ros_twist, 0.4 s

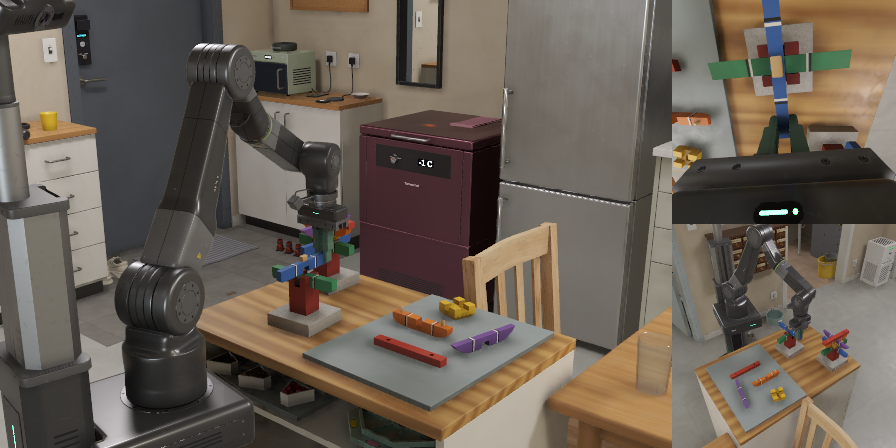R 553 183 141, 0 0 -100, -27 96 0, 13. Base. Camera -535 -1278 770, 58 76 -29, 79 -61 -1

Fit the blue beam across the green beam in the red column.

twist: {linear: {x: 0.001, y: -0.001, z: -0.014}, angular: {x: 0.00, y: 0.00, z: 0.00}}
gripper: {position: 0.000}
cmd_vel: {linear: {x: 0.000, y: 0.000}, angular: {z: 0.000}}
